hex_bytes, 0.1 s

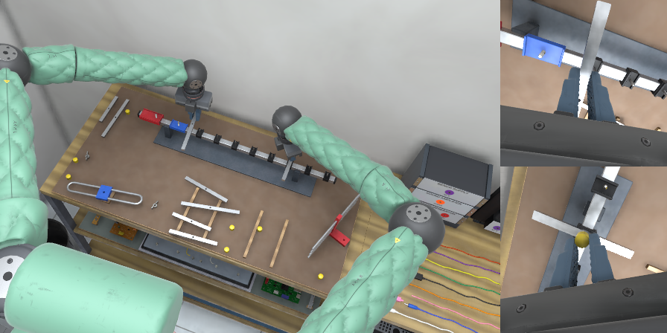R 225 1295 818, 20 98 5, 26 0 -97, 15. L -99 1279 948, 0 100 0, 97 0 -23, 11. Camera 1455, 6 86 51, 100 -7 0

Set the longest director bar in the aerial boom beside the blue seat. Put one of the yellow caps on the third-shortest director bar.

800800800800800800FFF8418278567FF7F6857FFF
